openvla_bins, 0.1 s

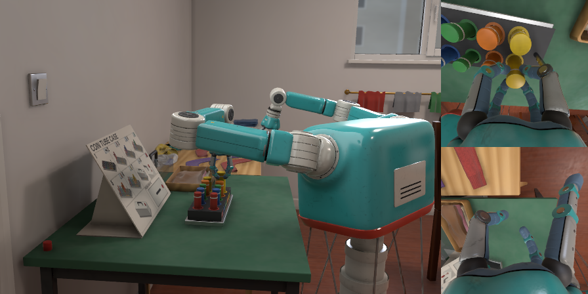R 199 -16 1864, -21 92 34, 57 39 -72, 31, tips 0 -22 123, 90 0 114, 0 22 123, -96 0 108. L 3 97 1484, 0 98 20, -73 -14 67, 24, tips 0 20 123, 18 0 123, 0 -18 123, -20 0 123. Base. Camera 481, 1 -98 -19

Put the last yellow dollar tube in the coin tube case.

128 128 128 128 128 128 62 128 128 128 128 128 128 128 128 128 128 128 128 128 130 129 128 128 128 19 128 128 128 128 128 128 128 127 128 128 128 128 128 128 128
